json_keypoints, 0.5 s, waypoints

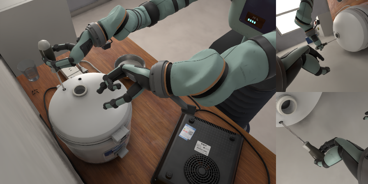R 747 -265 395, 74 -66 -10, 66 75 -3, 23, tips 12 20 104, 19 56 106, 5 56 105. L 723 -46 427, 85 -25 -47, 28 96 0, 15, tips 13 -20 104, 13 -59 105, 5 -37 62. Camera 834 185 778, -39 -45 -80, -76 65 1
{"right": {"points": [657.2, -185.3, 406.3, 732.3, -280.7, 395.3, 760.9, -248.4, 394.0], "thumb": [12.1, 19.8, 104.3], "index": [19.5, 55.6, 105.5], "middle": [5.4, 55.6, 105.3]}, "left": {"points": [621.1, -15.6, 483.3, 727.8, -28.6, 427.1, 717.8, -62.5, 427.2], "thumb": [12.8, -19.9, 104.4], "index": [12.6, -59.0, 105.0], "middle": [5.0, -36.8, 62.5]}}

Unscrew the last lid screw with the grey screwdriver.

{"right": {"points": [629.7, -226.9, 402.9, 736.9, -281.8, 392.0, 746.9, -254.4, 391.3], "thumb": [17.4, 36.9, 100.3], "index": [19.1, 45.3, 102.7], "middle": [5.5, 49.5, 103.1]}, "left": {"points": [621.9, -16.4, 482.7, 728.8, -29.2, 426.8, 718.8, -63.5, 426.9], "thumb": [13.0, -19.2, 104.5], "index": [12.4, -59.2, 105.0], "middle": [4.9, -36.2, 62.0]}}
